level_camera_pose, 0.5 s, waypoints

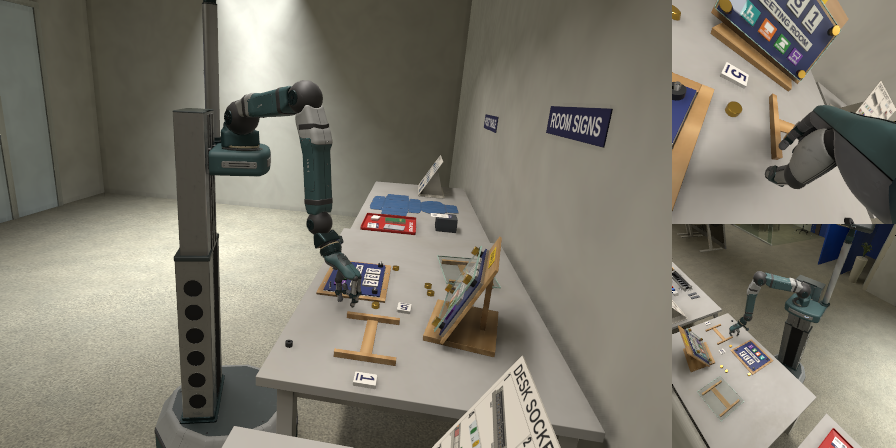R 60 563 1159, -2 100 -5, 73 -2 -68, 18, tips 15 23 125, 15 69 126, 7 44 74. Base. Camera 606, 1 28 96, 100 -5 0
R515641540498600495573498432018t500500500i500500500m500500500 B500500500

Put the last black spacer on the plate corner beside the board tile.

R485641499500600500541500409018i500500499
